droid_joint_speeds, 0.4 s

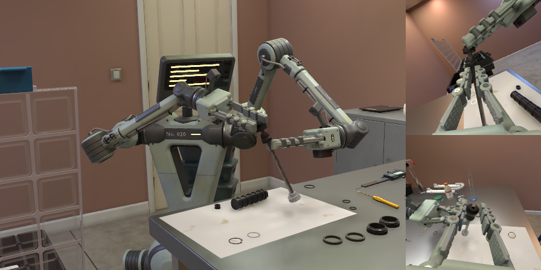R joints 91 -5 -61 84 -130 50 52, 579 333 233, 50 84 -22, 77 -54 -33, 28. L joints 149 19 134 98 93 103 -145, 567 380 176, 66 -76 1, -74 -64 -21, 9. Torso joints 251. Camera 1610 503 402, -94 -27 -19, -27 96 -3

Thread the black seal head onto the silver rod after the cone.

[-0.02, -0.01, -0.01, 0.01, -0.04, -0.01, 0.02, 0.65, 0.00, 0.00, 0.00, 0.00, 0.00, 0.00, 0.00, 1.00, 0.000]
